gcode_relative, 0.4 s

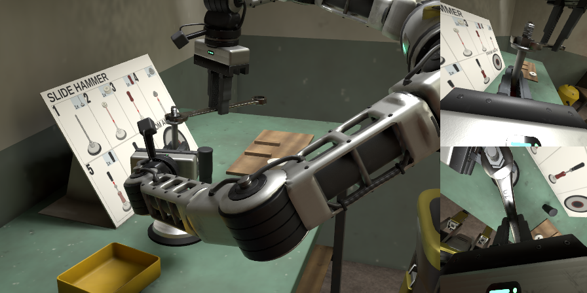R 436 -87 237, 6 -1 -100, 78 -62 5, 20. L 501 -24 168, 8 -100 -1, -100 -8 0, 12. Base. Camera 175 963 546, 22 -91 -34, -97 -24 -1

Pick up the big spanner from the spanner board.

T1 G91 G1 X18.4 Y-10.2 Z-0.1 A-0.1 B-0.4 C11.9 S9.5
T2 G91 G1 X0.0 Y0.0 Z0.0 A0.0 B0.0 C0.0 S0.4
